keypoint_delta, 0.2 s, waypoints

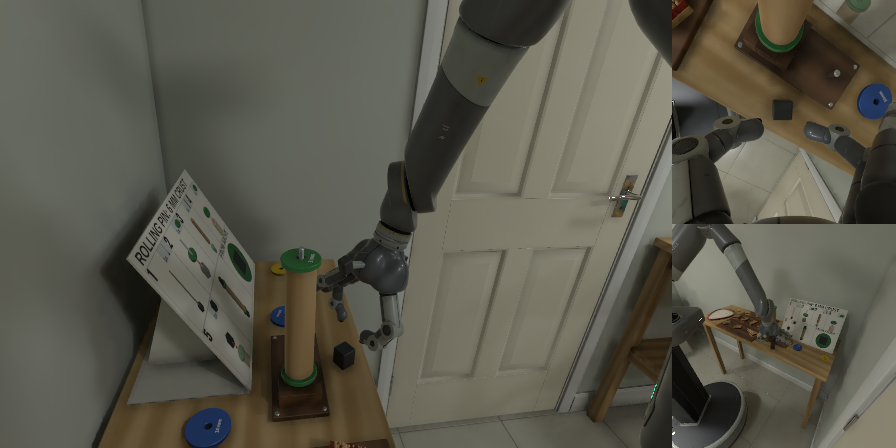R 53 451 552, -29 95 -12, -62 -9 78, 44, tips 0 -35 158, 30 121 160, 0 33 160, -30 122 159. Camera 526, 2 41 91, 100 -5 0

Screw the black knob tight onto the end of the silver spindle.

R502508500494498504499498497t500500500i500504496m500500500r500503497
